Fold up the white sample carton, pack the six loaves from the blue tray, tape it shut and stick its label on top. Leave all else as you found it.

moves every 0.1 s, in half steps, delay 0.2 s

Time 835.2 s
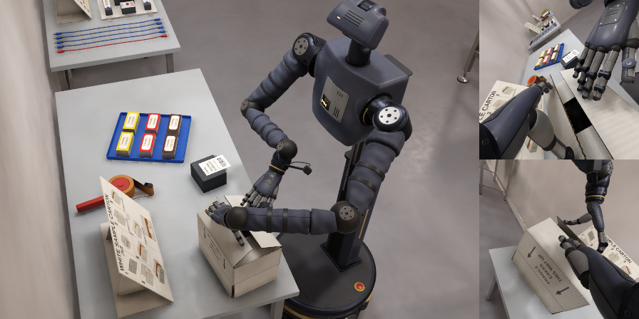C544 R529855551493598483439482423026t556604574i527644597m500646609r482639603l460623585e518825653 L496848524505600505546502411096t518535607i520370607m504371609r487370604l470376585e580792492

R419458523484500514500 L502440476500484500500
R415456537492500507500m502504496r500500499 L501458483499480503500
R415454548m501502498e456446570 L500474487499478503500
R416454556e457436574 L499484490499478503500
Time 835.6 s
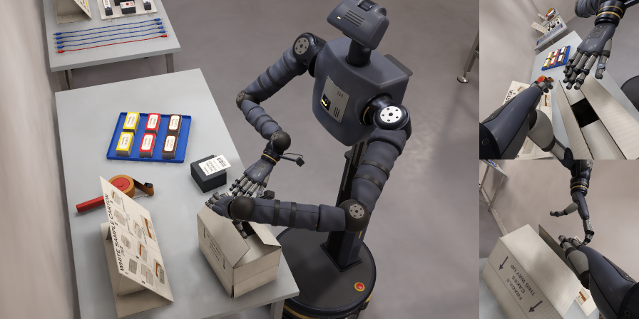C544 R514842553476592469444461427029t556604574i527644597m504652604r482645598l460623585e512821662 L498828517504600505552502415096t516536606i521370607m504370609r487370604l470376585e584785487

R415454561e465434577 L499492490498480501500
R418456564e476434580 L499494490498482501500
R419456568e485434581 L496494489497482503500
R425456570e492430581 L498496488497480503500
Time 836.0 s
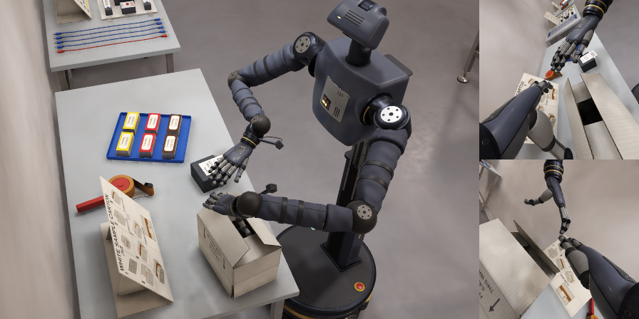C544 R499834563475591468444459428030t556604574i527644597m505654602r482645597l460623585e504808677 L498824514502600504564502423096t515536606i521370607m504370609r487370604l470376585e588783484

R428458575 L498498488498480501500
R432458580 L497498486498480501500
R435458581 L497498486497478503500
R435458583 L497500484497476503500
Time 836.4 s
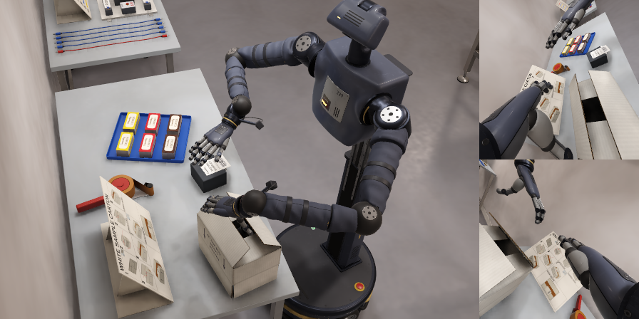C544 R480823579475591468444459427030t556604574i527644597m505654602r482645597l460623585e502793694 L497823511501600503575501434096t515536606i521370607m504370609r487370604l470376585e591782483

R438460585 L497498480496472501500
R442460585 L498496475496466501500
R452466576 L496494470494458502500e518484490
R464472561 L494492464494452502500
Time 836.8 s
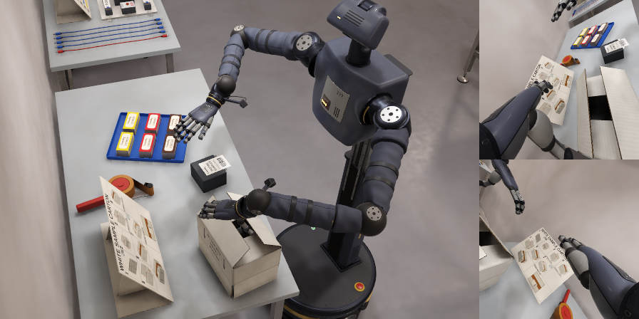C544 R466814597475591468444460428030t556604574i527644597m505654602r482645597l460623585e508779710 L496823508499600500586501449096t515536606i521370607m504370609r487370604l470376585e594781482

R479482539 L493484460492448503500
R489494518500500500500 L494482458492444501500
R496500506 L494482458491442499500
L493484462491442499500
